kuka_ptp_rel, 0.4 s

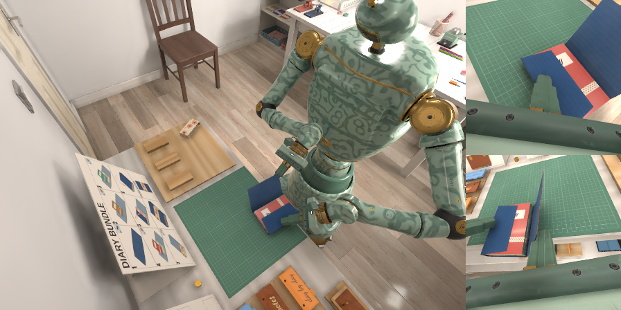R joints 41 12 -74 120 21 -117 -74, 447 17 67, 83 11 -55, 12 -99 -2, 0. L joints 37 52 -51 116 50 -45 -156, 520 157 34, 62 -51 -59, -68 -73 -7, 0. Torso joints 292. Base. Camera 879 345 870, -36 -50 -79, -81 58 0

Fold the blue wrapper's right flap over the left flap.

R: PTP_REL {A1 6.53, A2 -3.12, A3 4.36, A4 -4.43, A5 12.39, A6 8.05, A7 -8.41}
L: PTP_REL {A1 0.01, A2 -0.03, A3 0.00, A4 0.01, A5 -0.02, A6 -0.06, A7 0.03}
